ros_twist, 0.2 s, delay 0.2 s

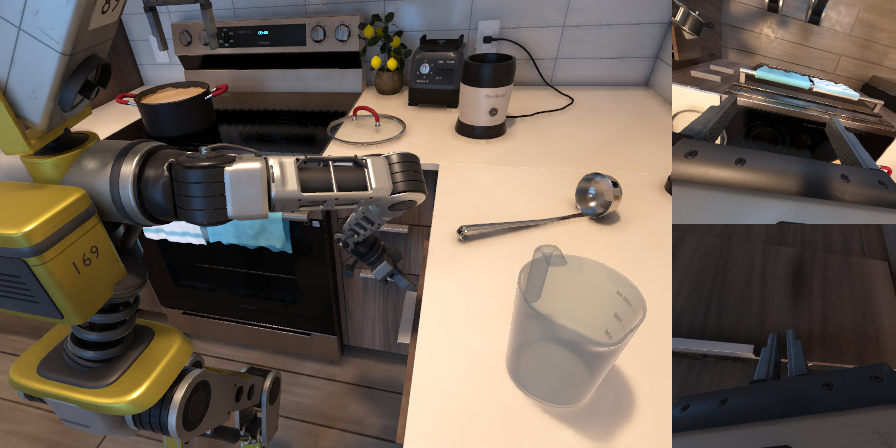R 346 -486 681, 1 -69 -72, 94 25 -23, 9. L 404 -4 1235, 0 0 -100, 0 100 0, 110. Camera -374 -545 1382, 78 26 -57, 26 -96 -8

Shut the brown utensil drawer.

right_twist: {linear: {x: 0.000, y: -0.057, z: -0.001}, angular: {x: 0.00, y: 0.00, z: 0.00}}
right_gripper: {position: 0.010}
left_twist: {linear: {x: 0.000, y: 0.000, z: 0.000}, angular: {x: 0.00, y: 0.00, z: 0.00}}
left_gripper: {position: 0.110}
